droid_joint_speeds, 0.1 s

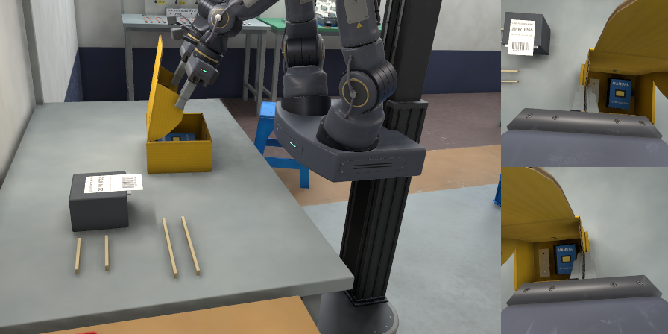R joints -58 27 -48 117 -21 23 35, 475 -142 186, 47 -4 -88, -8 -100 0, 2. L joints -55 31 -37 111 -20 25 33, 492 71 185, 47 -3 -88, -6 -100 0, 2. Torso joints 509. Base. Camera 651 1173 523, -28 -87 -41, -96 28 6

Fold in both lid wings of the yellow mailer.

[-0.59, 0.32, -0.57, 0.53, -0.12, -0.84, 0.68, 1.00, -0.69, 0.29, -0.67, 0.55, -0.17, -0.91, 0.84, 1.00, -0.001, 0.000, 0.000, 0.00]
